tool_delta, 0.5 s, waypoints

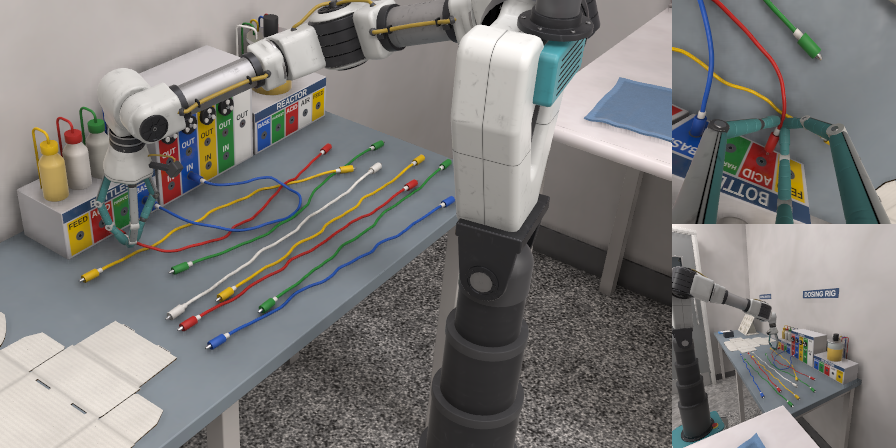R -337 980 1410, -8 99 6, -63 -1 -78, 3, tips 0 -13 199, 3 2 200, -6 4 198. Base. Camera 1795, 2 55 83, 100 -3 0

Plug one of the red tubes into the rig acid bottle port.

R479500501501500501497t500505499i493495497m503497498 B500500500
